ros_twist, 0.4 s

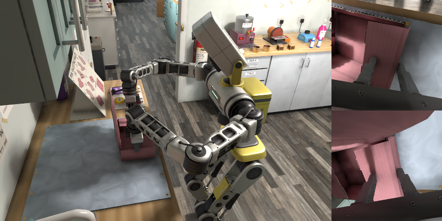R 487 -118 80, 0 29 -96, 0 -96 -29, 46. L 486 88 79, 0 -30 -95, -1 95 -30, 45. Base. Camera 537 993 842, -16 -82 -55, -98 19 1

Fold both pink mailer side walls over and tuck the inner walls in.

right_twist: {linear: {x: 0.002, y: -0.001, z: -0.031}, angular: {x: -0.34, y: -0.01, z: 0.00}}
right_gripper: {position: 0.041}
left_twist: {linear: {x: 0.000, y: 0.000, z: -0.033}, angular: {x: 0.35, y: -0.01, z: 0.00}}
left_gripper: {position: 0.041}
cmd_vel: {linear: {x: 0.000, y: 0.000}, angular: {z: 0.000}}
